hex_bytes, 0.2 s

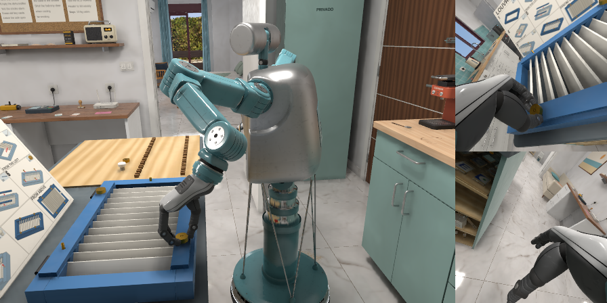R 84 545 1726, 7 100 -2, -96 8 28, 96, tips 15 -12 123, 21 106 124, 4 106 125. L -107 392 588, 1 100 0, 89 -1 45, 18, tips 16 -29 124, 21 -63 125, 4 -60 125. Base. Camera 1340, -1 33 94, 100 2 0

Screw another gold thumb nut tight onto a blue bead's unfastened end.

80080080080080080000080080080080080080080080080080C7FE7FF8197F9D1DF82800800800800800800800800800800800800
